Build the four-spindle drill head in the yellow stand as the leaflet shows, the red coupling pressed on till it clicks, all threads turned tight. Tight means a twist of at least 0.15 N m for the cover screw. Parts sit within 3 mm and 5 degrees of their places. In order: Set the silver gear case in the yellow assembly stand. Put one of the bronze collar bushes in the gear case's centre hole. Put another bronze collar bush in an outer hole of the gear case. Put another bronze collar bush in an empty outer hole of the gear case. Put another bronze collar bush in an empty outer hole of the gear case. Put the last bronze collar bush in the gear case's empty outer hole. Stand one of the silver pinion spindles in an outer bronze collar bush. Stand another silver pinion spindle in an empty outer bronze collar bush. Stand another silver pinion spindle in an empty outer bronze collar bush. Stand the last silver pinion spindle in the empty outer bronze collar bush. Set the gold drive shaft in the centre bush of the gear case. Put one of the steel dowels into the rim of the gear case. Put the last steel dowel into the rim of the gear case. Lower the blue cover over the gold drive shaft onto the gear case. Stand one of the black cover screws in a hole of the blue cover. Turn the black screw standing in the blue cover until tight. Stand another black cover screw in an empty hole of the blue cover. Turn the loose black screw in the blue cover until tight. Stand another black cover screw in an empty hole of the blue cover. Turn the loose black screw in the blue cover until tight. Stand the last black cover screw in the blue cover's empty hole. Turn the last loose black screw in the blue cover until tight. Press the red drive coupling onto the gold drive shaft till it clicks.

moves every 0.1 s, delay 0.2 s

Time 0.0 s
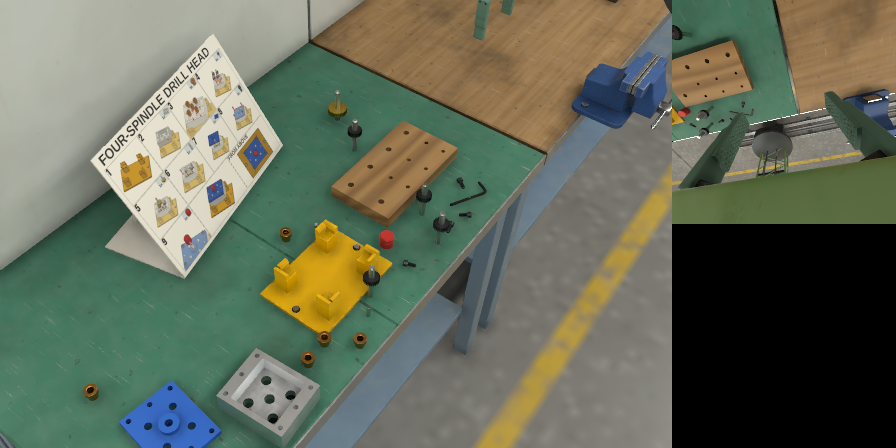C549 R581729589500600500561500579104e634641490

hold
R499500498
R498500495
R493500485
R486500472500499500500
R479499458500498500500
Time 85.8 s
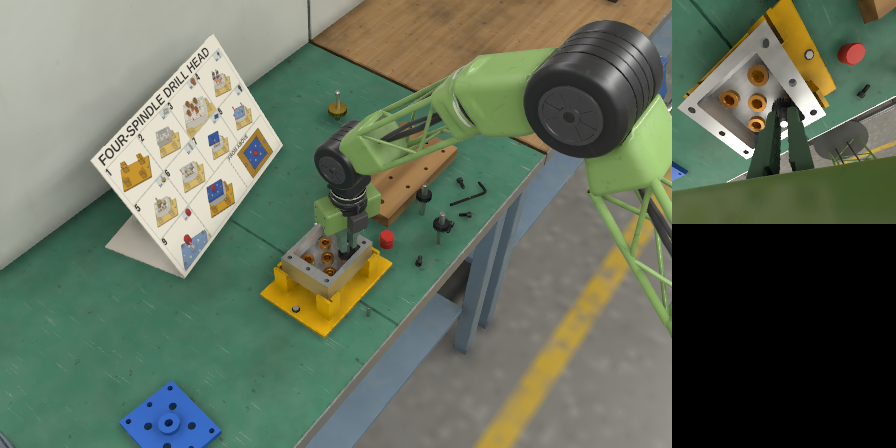C549 R504778476500600500586500551015e573638423

hold
hold
hold
hold
hold
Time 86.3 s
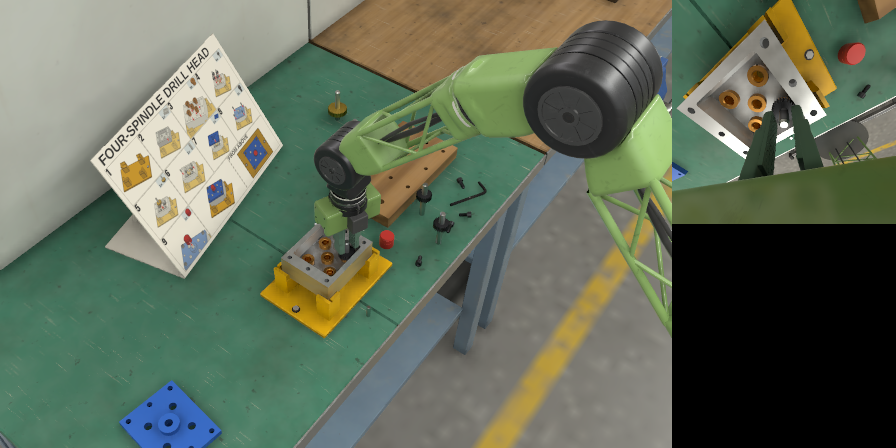C549 R504778476500600500586500551019e573638423

R500494500
R500486500
R500474500
R500466500
R501471499
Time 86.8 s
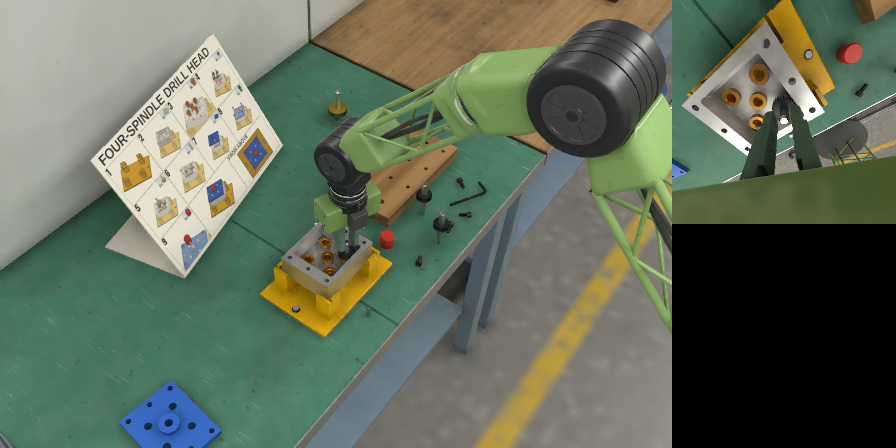C549 R504775476500600500586500551019e574637422

R500483500
R499493501
R500497500
hold
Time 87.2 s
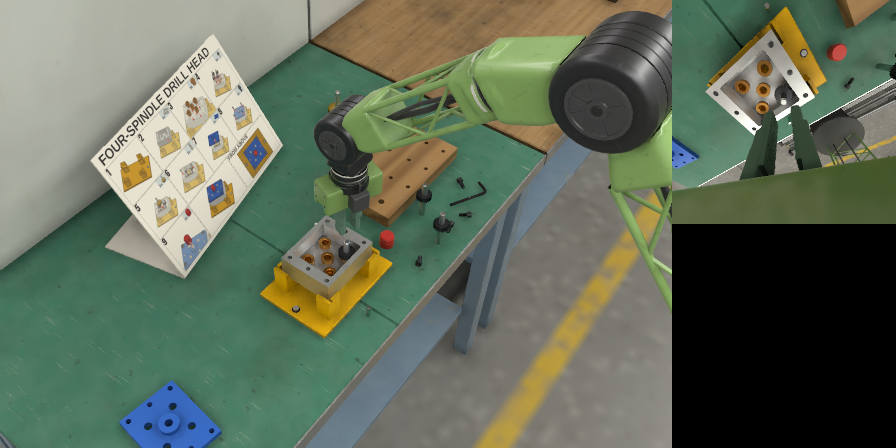C549 R504764476500600500586500551019e579632419

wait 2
B500499500
B499491500
B497478500
B496463501
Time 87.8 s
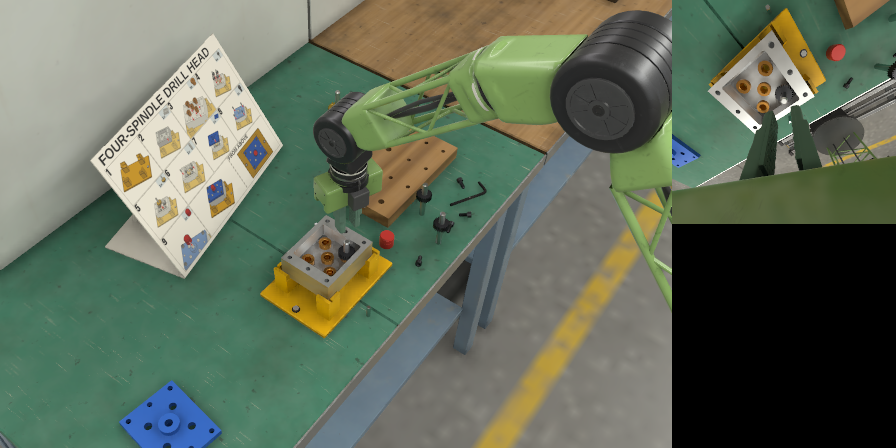C549 R504763476500600500586500551019e579632420

B495454501
B493452501
B494456501
B496466501
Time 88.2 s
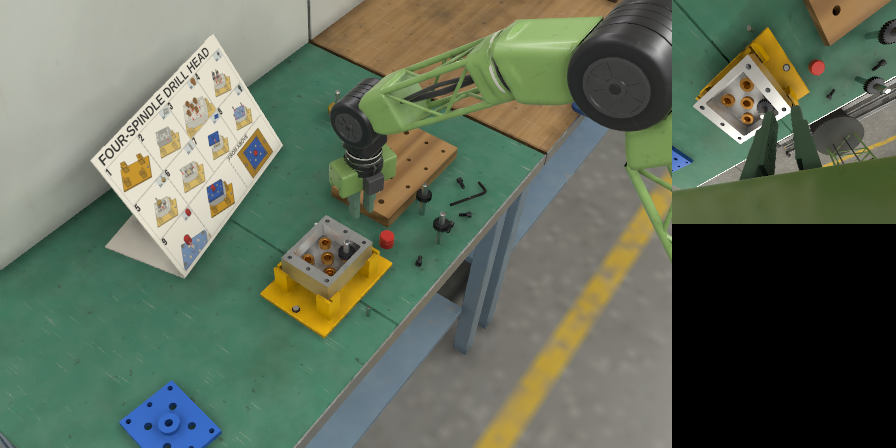C549 R514763489500600500586500551019e591632434

B497480501
hold
hold
hold
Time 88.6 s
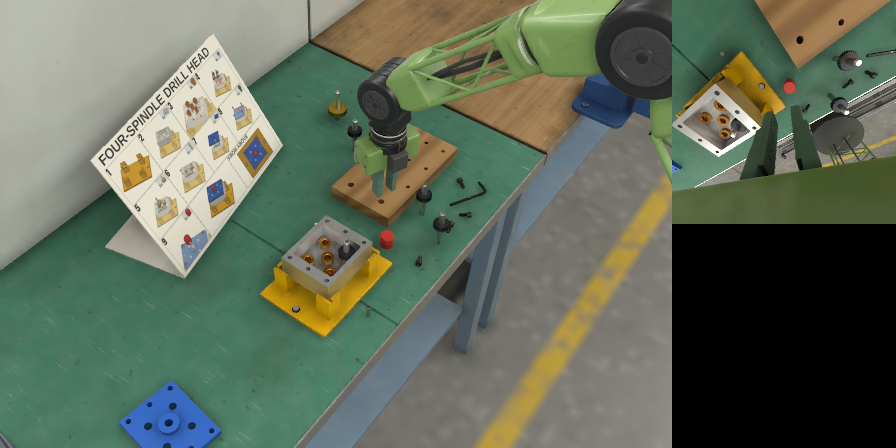C549 R522763499500600500586500551019e597632442

hold
hold
hold
R500500503
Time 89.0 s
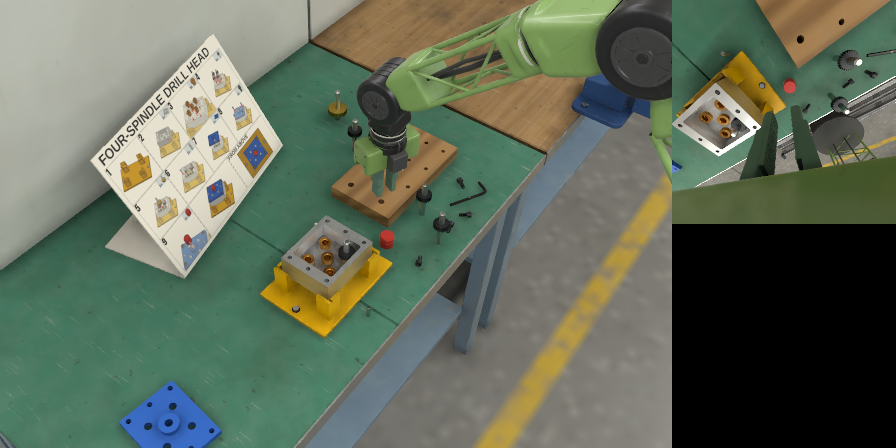C549 R522763498500600500586500551019e596632442

R499500509
R496500522
R494500536500500500507
R492501550
R491501559500499500500
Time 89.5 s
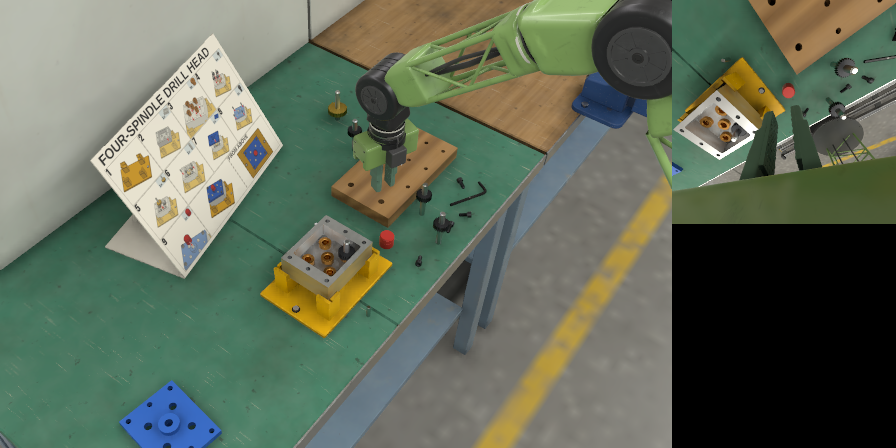C549 R520763505500600500586500551019e595636447

R490501562
R490500563
R490500563
R490501562
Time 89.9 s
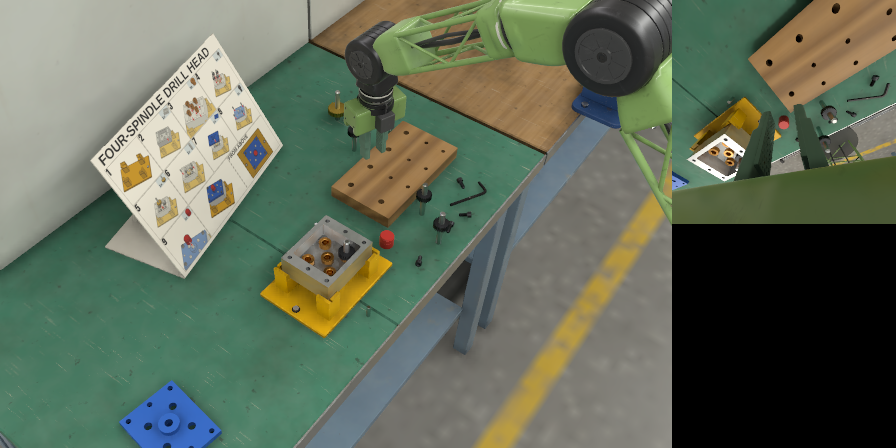C549 R516763531500600499586500552026e591649463

R491504559
R492509553501499500500
R494519539
R496525524
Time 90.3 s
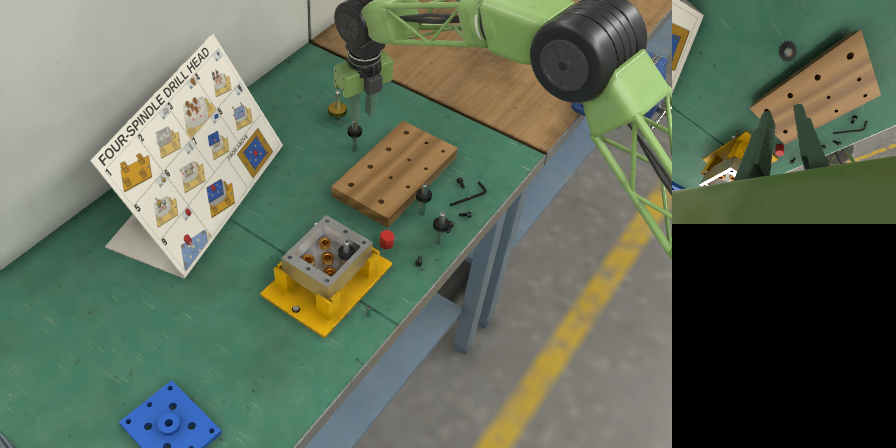C549 R512764558500600499585500552026e587668480

R498521511
R499513504
R500505500
hold
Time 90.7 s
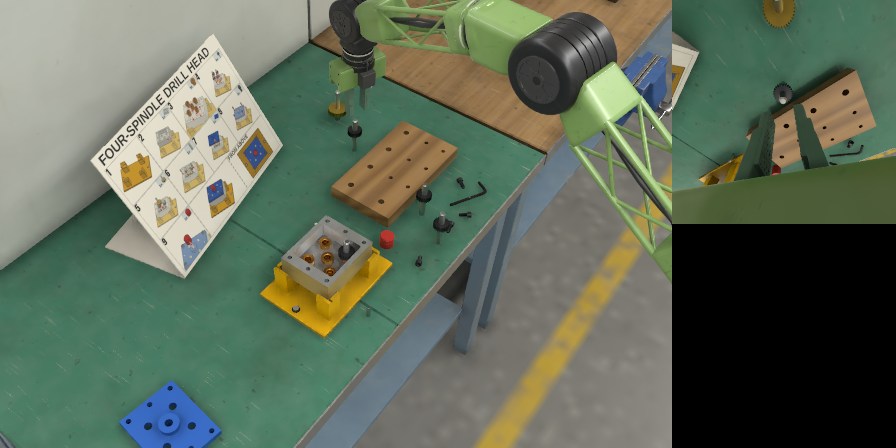C549 R510773567500600500585500553026e584676485

hold
hold
hold
R499502502
R498505503
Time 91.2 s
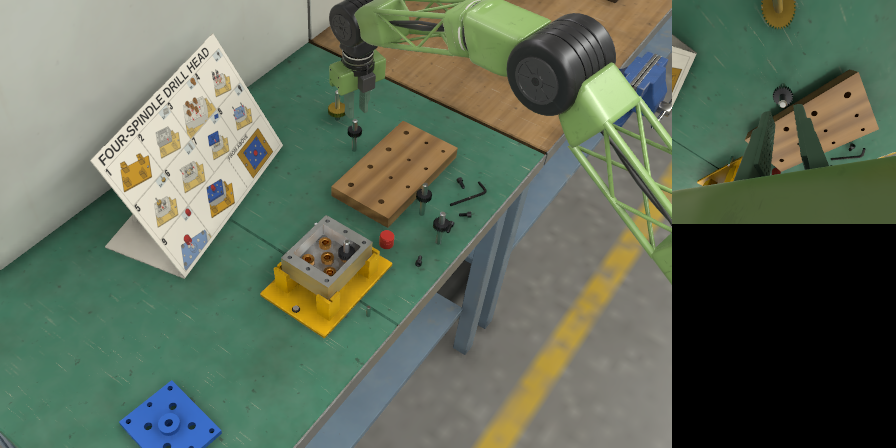C549 R510774567500600500585500553026e584676485

R499511502
R500515500
R500518500
R500518500
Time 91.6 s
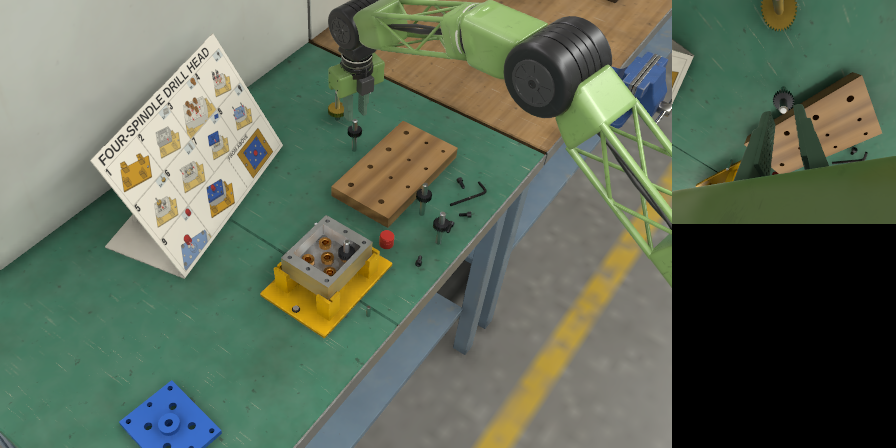C549 R510778568500600500585500553026e583679486

R500512500
R500506500
hold
hold
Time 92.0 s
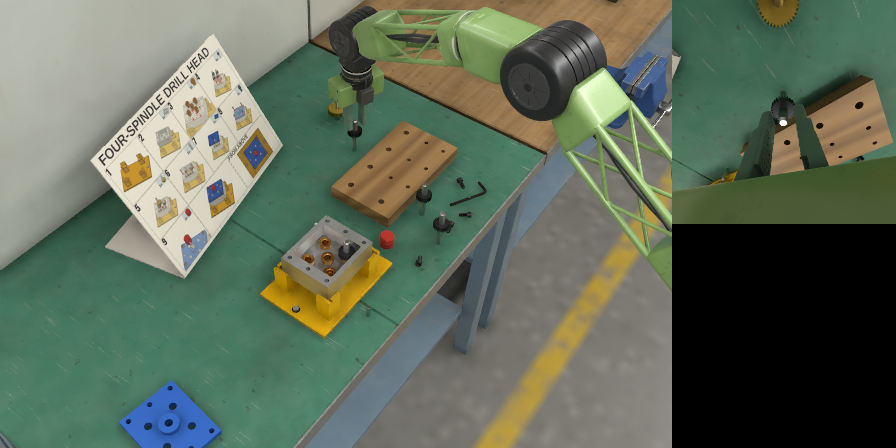C549 R510784568500600500585500553026e583681487

R500500500500500500474
hold
R500500500
hold
